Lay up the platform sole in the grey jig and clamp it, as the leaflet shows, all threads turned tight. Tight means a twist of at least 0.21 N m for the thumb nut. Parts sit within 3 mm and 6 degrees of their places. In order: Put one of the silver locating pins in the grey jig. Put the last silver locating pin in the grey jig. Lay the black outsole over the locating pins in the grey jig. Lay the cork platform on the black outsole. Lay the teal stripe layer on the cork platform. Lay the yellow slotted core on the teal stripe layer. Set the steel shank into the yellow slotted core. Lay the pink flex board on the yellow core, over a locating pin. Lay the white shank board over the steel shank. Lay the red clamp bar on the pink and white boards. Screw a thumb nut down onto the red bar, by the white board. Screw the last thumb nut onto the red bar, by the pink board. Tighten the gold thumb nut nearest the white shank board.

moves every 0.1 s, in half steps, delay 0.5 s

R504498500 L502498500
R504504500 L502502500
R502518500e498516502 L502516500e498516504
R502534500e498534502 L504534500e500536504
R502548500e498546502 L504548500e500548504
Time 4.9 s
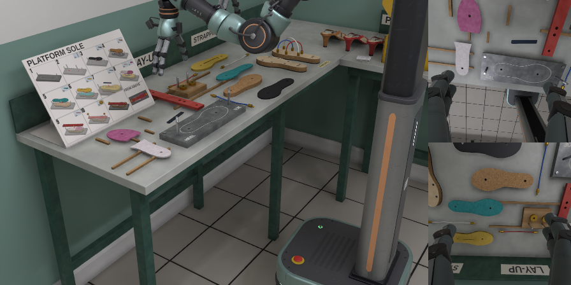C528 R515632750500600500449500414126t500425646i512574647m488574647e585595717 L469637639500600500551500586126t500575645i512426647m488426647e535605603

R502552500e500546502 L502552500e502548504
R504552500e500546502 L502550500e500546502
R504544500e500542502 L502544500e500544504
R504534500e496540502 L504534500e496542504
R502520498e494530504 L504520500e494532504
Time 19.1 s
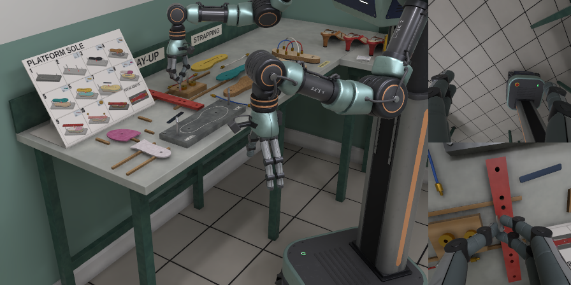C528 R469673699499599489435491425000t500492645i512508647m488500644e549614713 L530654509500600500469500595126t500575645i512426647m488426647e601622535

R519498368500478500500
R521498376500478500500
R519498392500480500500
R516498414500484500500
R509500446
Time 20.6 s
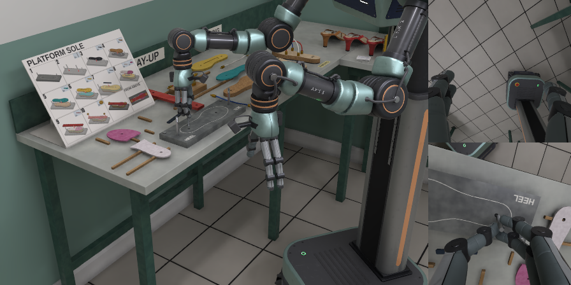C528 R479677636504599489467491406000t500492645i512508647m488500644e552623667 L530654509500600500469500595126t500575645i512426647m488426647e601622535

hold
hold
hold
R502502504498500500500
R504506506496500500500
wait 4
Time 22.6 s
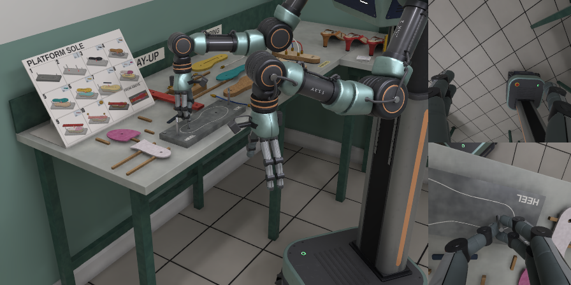C528 R479681637505599487466490406000t500492645i512508647m488500644e552623668 L530654509500600500469500595126t500575645i512426647m488426647e601622535

hold
R502498502t500505498i500493497m500498499
Rt500499500i500499500m500499500
Rt500499500i500501500m500502500
R502494502t500498500i500503500m500503500
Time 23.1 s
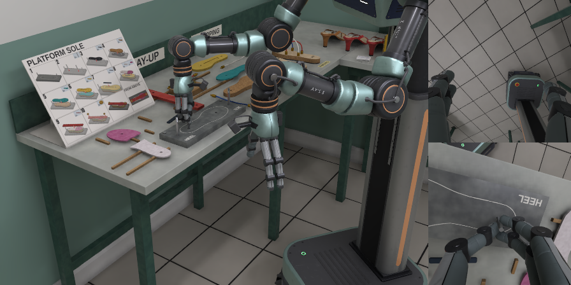C528 R479683636505599487466490406000t500492645i512508647m488500644e552623668 L530654509500600500469500595126t500575645i512426647m488426647e601622535

R502484502t500497500i500504500m500505500
R502468502t500492500i500507499m500511501
R502448502m500511502
R502434504t500496500m500510502
R501448522500504500500
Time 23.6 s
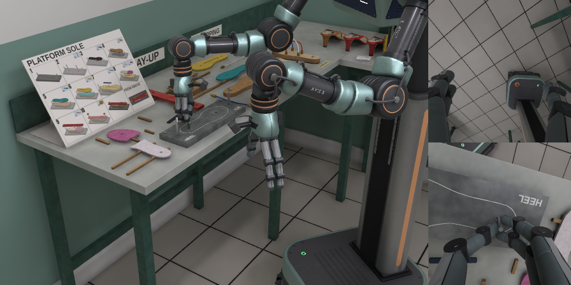C528 R479683637505599487466490406000t500490646i512510648m488501644e552623668 L530654509500600500469500595126t500575645i512426647m488426647e601622535

R499472548500508500500
R498492584500512500500m500502500
R497498616500516500500i500499500
R497500636500520500500m500501500
R497498638500520500500
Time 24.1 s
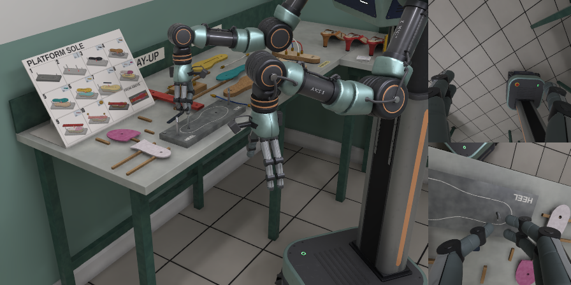C528 R479672637504599487466490406015t500483646i512517647m488514646e552623669 L530654509500600500469500595126t500575645i512426647m488426647e601622535

R497498640500520500500
R495498636500520500500
R495498640502522500500
R497498638502522500500
R497498636500520500500
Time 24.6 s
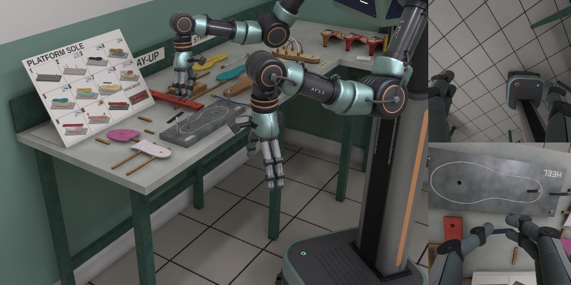C528 R477671663503599487454490412017t500483646i512516647m488516646e552624687 L530654509500600500469500595126t500575645i512426647m488426647e601622535

R497498638500522502500
R497498636500520502500
R499498634502520500500
R497496624502520500500
R497496610502518500500
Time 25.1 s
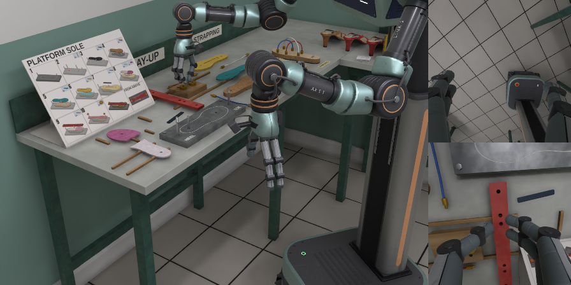C528 R475670698500599488438490422016t500483646i512516647m488516646e554617714 L530654509500600500469500595126t500575645i512426647m488426647e601622535

R498498578502512500500
R501498542
R502498514500502502500
hold
R504498498
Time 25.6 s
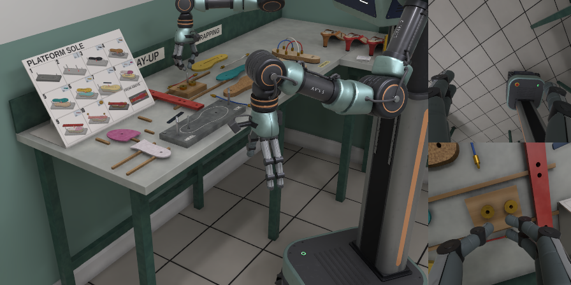C528 R474670732498599488425490434016t500483646i512516647m488516646e554605731 L530654510500600500469500595126t500575645i512426647m488426647e601622535

hold
hold
hold
hold
R504496496
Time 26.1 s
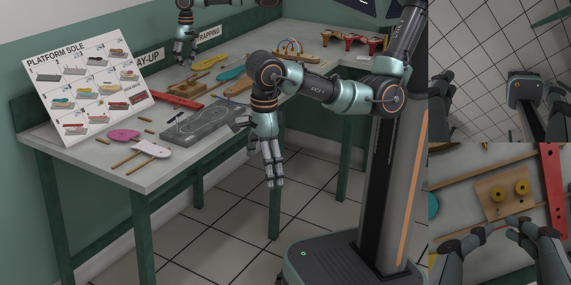C528 R473671740497599488423490437016t500483646i512516647m488516646e553601733 L530654510500600500469500595126t500575645i512426647m488426647e601622535

hold
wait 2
R502508496502508500500
R502518494502516498500
R502526494500516498500
R502524496500510500500
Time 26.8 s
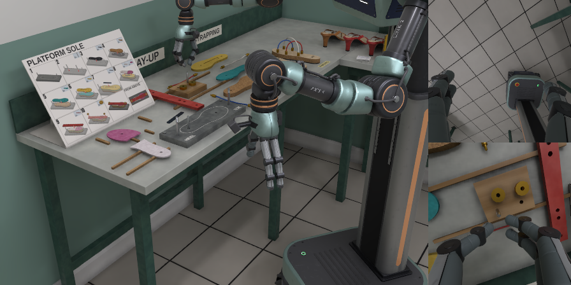C528 R473671740497599488423490437016t500483646i512516647m488516646e553602733 L530654510500600500469500595126t500575645i512426647m488426647e601622535

R504524498
R504522498
R502520498
R502520498
R502520498
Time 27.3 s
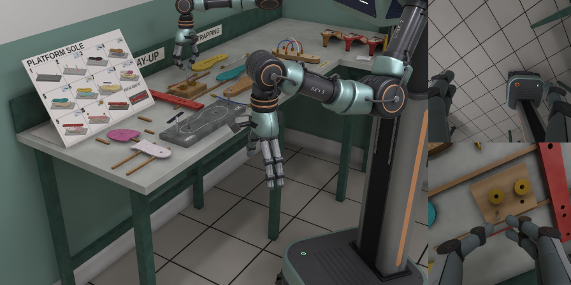C528 R473675739497599489417491444016t500483646i512516647m488516646e553603731 L530654510500600500469500595126t500575645i512426647m488426647e601622535

R504518498
R504512500
hold
hold
hold
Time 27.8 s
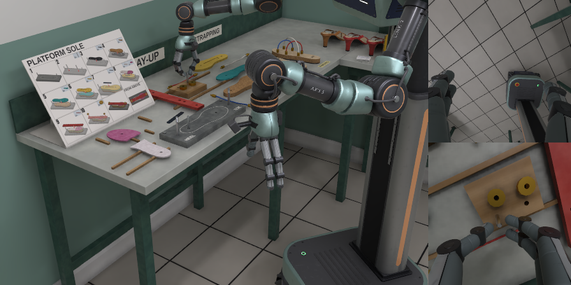C528 R473681739497599489417491445016t500483646i512516647m488516646e551605728 L530654510500600500469500595126t500575645i512426647m488426647e601622535

Rt500505500i500495500m500496500
hold
Rt500505500i500495500m500495500
Rt500505500i500495500m500495500
Rt500505500i500495500m500495500
Rt500505500i500495500m500495500
Rt500500499i500499500m500495500
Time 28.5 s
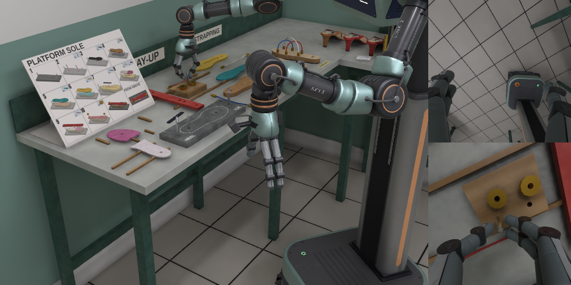C528 R473684739496599489417491445015t500484646i512515647m488516646e551606727 L530654510500600500469500595126t500575645i512426647m488426647e601622535

Rt500502499i500497499m500499500
Rt500505498i500495498m500499499
Rt500508497i500494497m500498498
hold
Rt500505498i500493497
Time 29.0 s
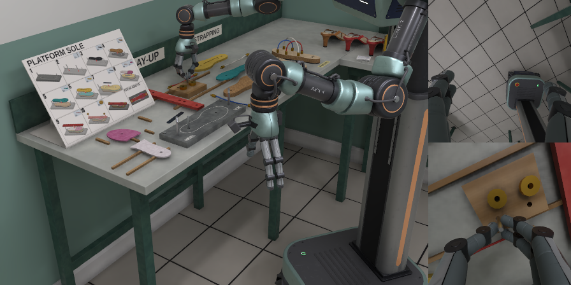C528 R473683739497599489417491445001t500491646i512510647m488509647e551606727 L530654510500600500469500595126t500575645i512426647m488426647e601622535

hold
hold
R502496500t500508497i500490496m500497499
R502492500t500512495i500487495m500494498
R502488500
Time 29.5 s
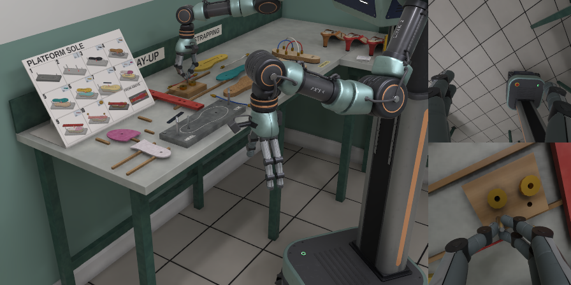C528 R473684739497599489417491445000t500492645i512510647m488505645e551606727 L530654510500600500469500595126t500575645i512426647m488426647e601622535

R502484498i500486494
R502482498i500485494m500496498
R504478500
R504474500
R502468496
R502444486500498500500
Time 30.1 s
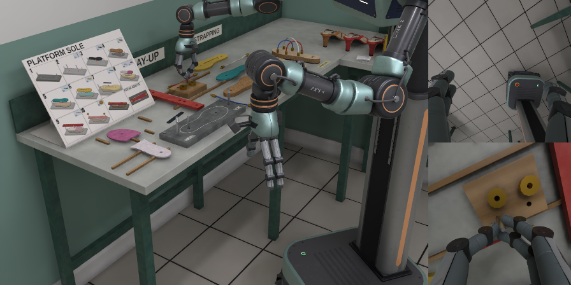C528 R473683739497599489417491445000t500494645i512510647m488502644e551605727 L530654510500600500469500595126t500575645i512426647m488426647e601622535

R503418472500496500500
R503408438500490500500
R506422404500484500500
R505450380500482500500
R505476370498480500500
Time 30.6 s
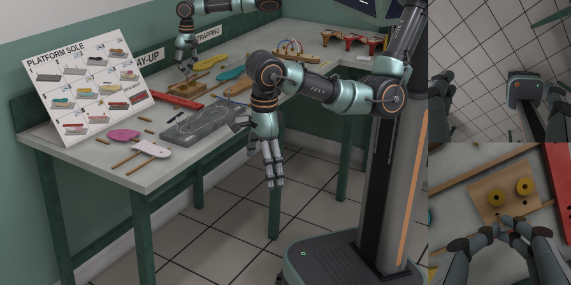C528 R473677739496599489417491445000t500494645i512510647m488502644e552604730 L530654510500600500469500595126t500575645i512426647m488426647e601622535

R503492362498480500500
R503496364500478500500
R505498368500480500500
R505496366498478500500
R505498366498480500500
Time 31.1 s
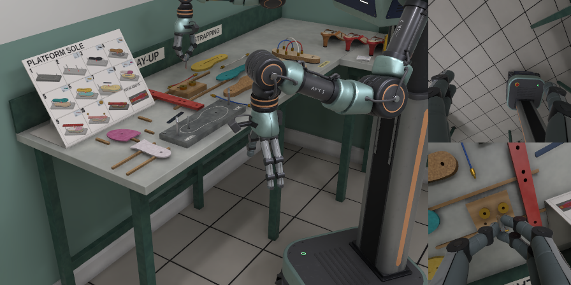C528 R474659721497599490423491437000t500494645i512510647m488502644e555604732 L530654510500600500469500595126t500575645i512426647m488426647e601622535

R505498364500480500500
R505498364500480500500
R503496368500480500500
R505498378500480500500
R504498396500482500500
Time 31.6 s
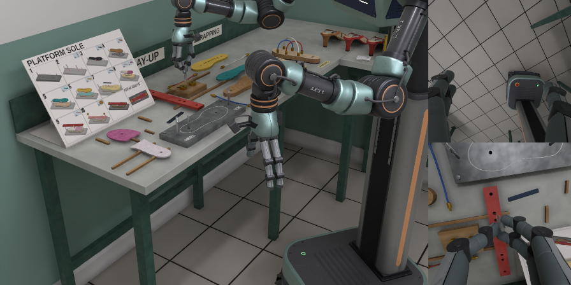C528 R475659687499599489436491424000t500494645i512510647m488502644e551617711 L530654510500600500469500595126t500575645i512426647m488426647e601622535

R504498432500488500500
R503498462
R502500488
hold
hold
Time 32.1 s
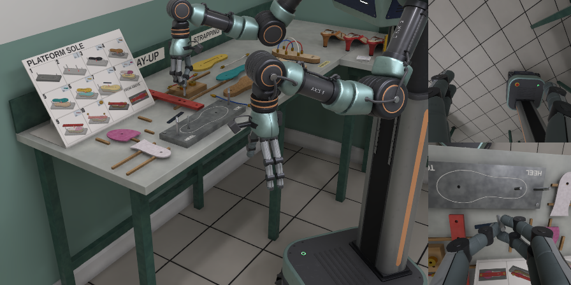C528 R476658653502599489450491414000t500494645i512510647m488502644e549622681 L530654509500600500469500595126t500575645i512426647m488426647e601622535

Rt500510495i500485493
hold
hold
hold
R502498504
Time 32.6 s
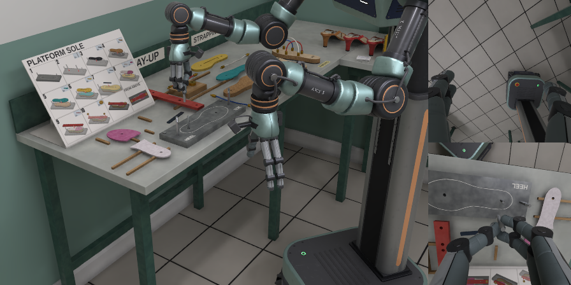C528 R476659643502599489455491411000t500494645i512510647m488502644e548621672 L530654509500600500469500595126t500575645i512426647m488426647e601622535

hold
hold
hold
B500502497
B501509487
B502518472
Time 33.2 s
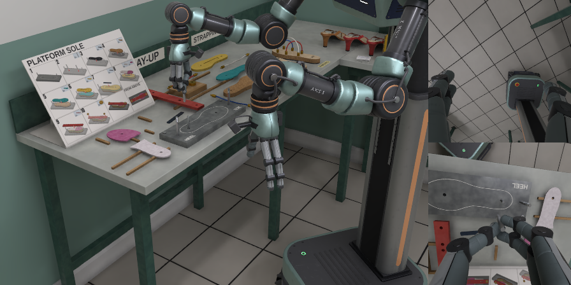C528 R476659643502599489455491411000t500494645i512509647m488502644e548621672 L530654509500600500469500595126t500575645i512426647m488426647e601622535

B503528456
B504536444
B505543434
B507547426
B507549423
B507548425
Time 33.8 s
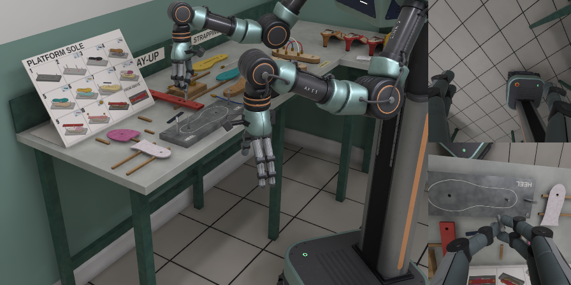C528 R478659647502599488450491414000t500494645i512509647m488502644e551621672 L524654511500600500474500597126t500575645i512426647m488426647e598622533

B507545428
B506541434
B505536443
B503528456
Rt500510496i500484493 B502519470
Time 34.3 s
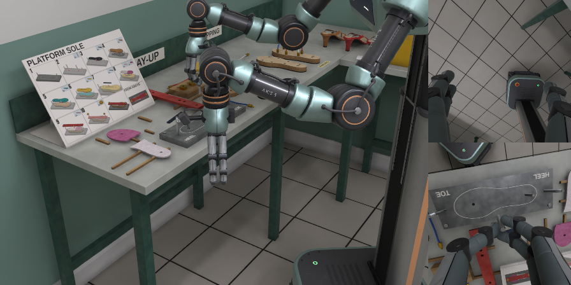C528 R490659660499599489431491429000t500494645i512509647m488502644e566621667 L501654517500600500499500600126t500575645i512426647m488426647e578622521

B501508486
hold
hold
hold
hold
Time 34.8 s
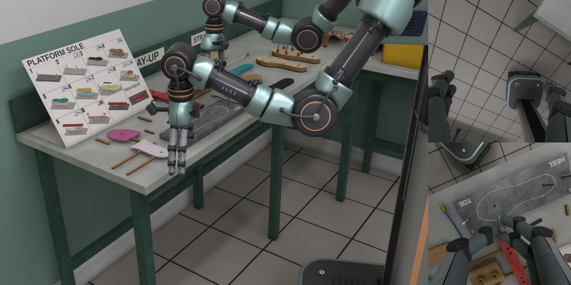C528 R501658669497599489417491444000t500493645i512509647m488502644e578621660 L483654526500600500519500598126t500575645i512426647m488426647e558622515

hold
hold
hold
hold
R502514498
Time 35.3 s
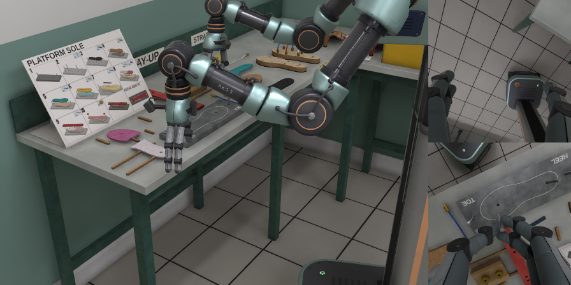C528 R502659671496599489417491445000t500493646i512509647m488502644e579621660 L482654528500600500520500598126t500575645i512426647m488426647e556622515

R502530494
R502552490
R502562492
R502560494
R502548498
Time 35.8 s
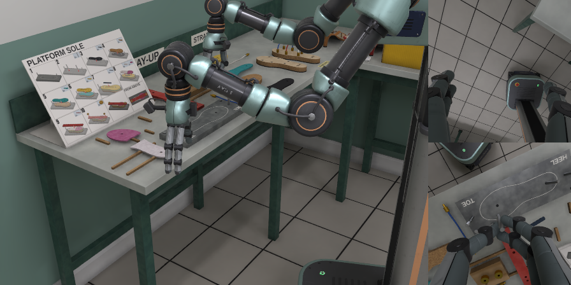C528 R502659670496599489417491445000t500493646i512509647m488502644e579621660 L482654528500600500520500598126t500575645i512426647m488426647e556622514

R502536500
R504526500
R504512500
hold
R502498500
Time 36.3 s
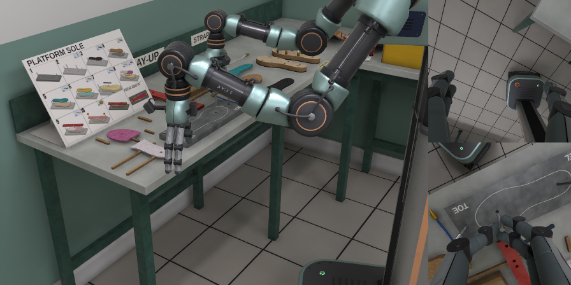C528 R502672668497599489417491445000t500493646i512509647m488502644e581623657 L482654527500600500520500598126t500575645i512426647m488426647e556622514

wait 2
R502502500500500502500
R502506502500500504500
R504510502
R502508502
R502508500
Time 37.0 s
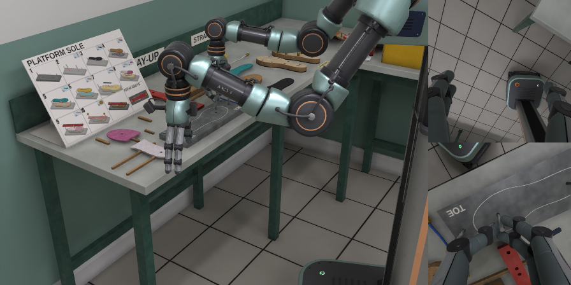C528 R502677668496599489417491445000t500493646i512509647m488502644e582624657 L482654528500600500520500598126t500575645i512426647m488426647e556622514

R502508500
R502510500
R502510500
R502508500
R502508500
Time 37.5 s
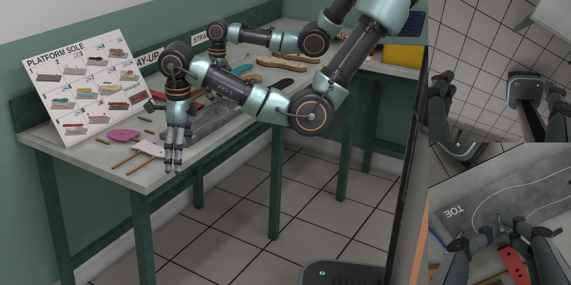C528 R502679669495599489417490445000t500493646i512509647m488502644e583624657 L482654528500600500520500598126t500575645i512426647m488426647e556622514

hold
hold
R502498500
hold
Rt500508497i500488495m500497499
